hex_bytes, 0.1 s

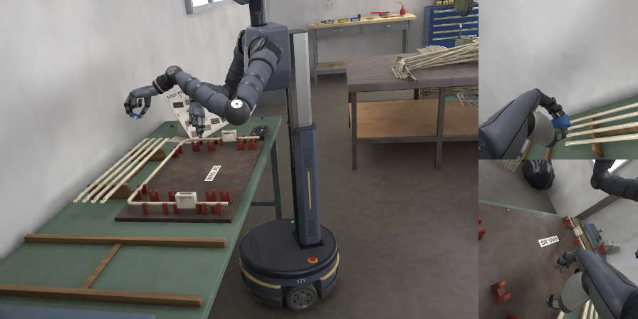R -264 616 1941, -23 97 -13, 27 -6 -96, 50, tips 15 14 124, 24 79 125, 6 79 125, -10 40 66, -21 39 60. L -459 420 1631, -42 91 -6, 90 42 13, 18, tips 15 -29 124, 23 -61 126, 6 -62 125, -10 -43 56, -22 -42 51. Base. Camera 1562, -4 37 93, 99 11 0

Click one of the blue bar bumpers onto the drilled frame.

8008008008008008007A88008008008008008008008008008008008008008008007F380C8347E080480EF84800800800800800800800800800800800800800800800800800800
